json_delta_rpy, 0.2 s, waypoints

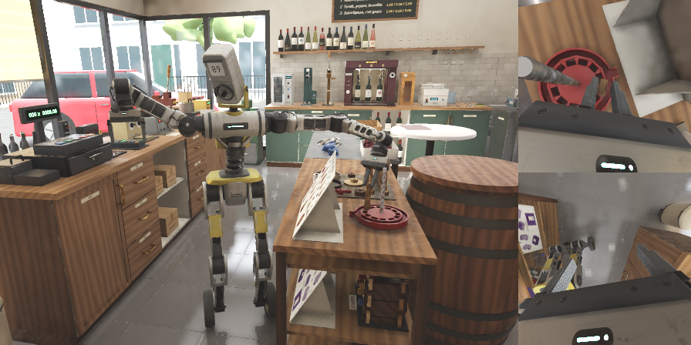R 303 -453 376, 0 0 -100, 0 -100 0, 110. L 428 527 156, 33 -43 -84, -79 -61 0, 24. Base. Camera 1791 -193 645, -94 17 -28, 18 98 -2

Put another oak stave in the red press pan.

{"right": {"position": {"x": 0.1, "y": -0.2, "z": -0.2}}, "left": {"position": {"x": -5.1, "y": 3.4, "z": 22.8}, "rotation": {"roll": 0.0, "pitch": 0.0, "yaw": 0.8}}, "base": {"forward": -0.1, "left": -0.1, "turn_left": 0.0}}
